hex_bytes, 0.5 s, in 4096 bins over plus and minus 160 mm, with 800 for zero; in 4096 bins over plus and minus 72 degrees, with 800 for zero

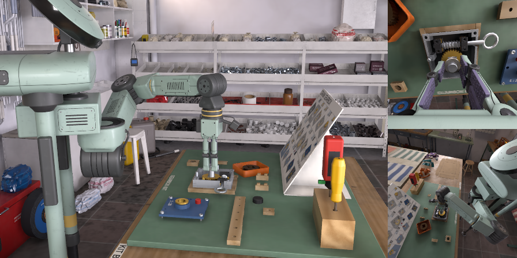R 54 414 1273, 0 100 0, -25 0 -97, 32. Base. Camera 502, 0 23 97, 100 1 0

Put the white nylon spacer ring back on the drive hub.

7FE801892800800800CB4800800800
